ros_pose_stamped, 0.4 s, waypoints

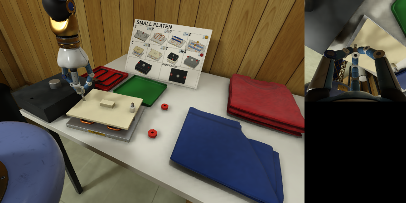R 431 137 110, 0 -1 -100, 20 -98 1, 15, tips 0 -15 146, 13 7 146, -14 8 146. Camera 109 -271 416, 74 30 -60, 42 -90 7
pose: {position: {x: 0.4312, y: 0.1371, z: 0.1104}, orientation: {x: 0.995, y: 0.101, z: 0.002, w: 0.003}}
gripper: {position: 0.0151}
thumb: {thumb_x: 0.0000, thumb_y: -0.0148, thumb_z: 0.1459}
index: {index_x: 0.0134, index_y: 0.0074, index_z: 0.1460}
middle: {middle_x: -0.0145, middle_y: 0.0082, middle_z: 0.1461}

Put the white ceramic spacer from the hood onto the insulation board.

pose: {position: {x: 0.4314, y: 0.1374, z: 0.1057}, orientation: {x: 0.995, y: 0.101, z: 0.003, w: 0.003}}
gripper: {position: 0.0005}
thumb: {thumb_x: 0.0000, thumb_y: -0.0082, thumb_z: 0.1431}
index: {index_x: 0.0047, index_y: 0.0033, index_z: 0.1420}
middle: {middle_x: -0.0054, middle_y: 0.0023, middle_z: 0.1411}
